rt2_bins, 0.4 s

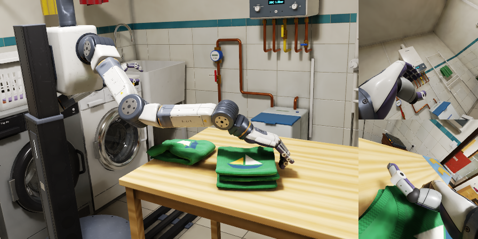R 283 -883 826, 14 -13 -98, 72 -67 19, 20, tips 116 39 44, 21 74 125, 4 74 125, -13 74 122, -29 103 103. L 457 141 982, 85 -34 -41, -38 15 -91, 40, tips 15 -19 124, 21 -75 125, 4 -74 125, -13 -75 121, -27 -77 109. Base. Camera -594 -1581 1314, 58 77 -28, 78 -62 -7

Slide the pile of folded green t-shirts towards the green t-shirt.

0 134 131 124 128 128 133 201 128 128 128 128 128 128 128 128 128 128 128 128 128 128 128 128 128 128 128 128 128 147 128 128 128 128 128 128 128 128 128 128 128 128 128 128 128 128 128 128
